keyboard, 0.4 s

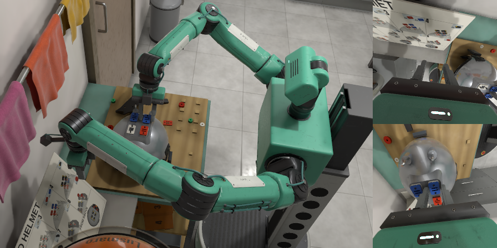R -39 1084 959, -2 97 -26, 99 -1 -11, 33. L -215 1038 689, 0 100 0, 11 0 99, 45. Base. Camera 1350, 7 75 65, 100 -10 0

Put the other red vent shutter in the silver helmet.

R> d3 r25 w9 i1 e4 l1
